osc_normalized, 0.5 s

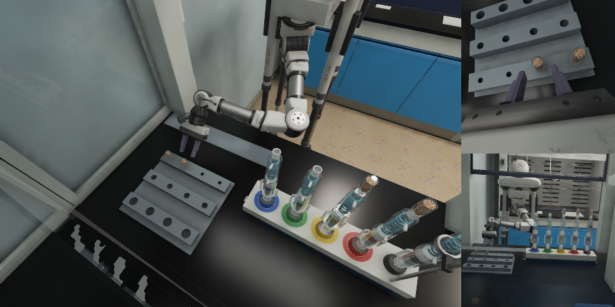R 803 -196 96, 71 1 -71, 1 -100 0, 46. Base. Camera 1169 265 862, -47 -32 -82, -51 86 -4

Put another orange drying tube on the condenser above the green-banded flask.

[0.183, 0.000, -0.182, 0.000, 0.000, 0.000, 0.17, 0.000, 0.000, 0.000]
